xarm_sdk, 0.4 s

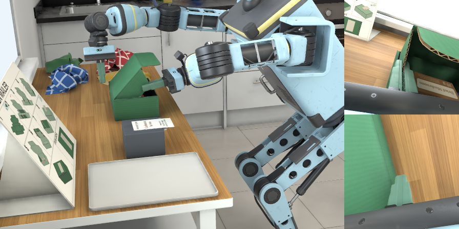R 702 -74 99, 0 28 -96, 100 -3 -1, 0. L 564 102 106, 98 5 -18, 6 -100 6, 2. Base. Camera 742 1733 570, -15 -93 -33, -98 18 -5
right.set_servo_cartesian([701.7, -73.8, 98.8, -179.1, -16.3, 87.9])
right.set_gripper_position(0)
left.set_servo_cartesian([564.2, 102.4, 105.6, 161.6, -78.9, 21.5])
left.set_gripper_position(17)
base.move(0.0, 0.0, 0.0)

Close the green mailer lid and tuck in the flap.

right.set_servo_cartesian([692.7, -47.7, 47.7, -179.7, -15.5, 89.6])
right.set_gripper_position(1)
left.set_servo_cartesian([564.8, 103.1, 103.9, 162.6, -78.3, 20.8])
left.set_gripper_position(2)
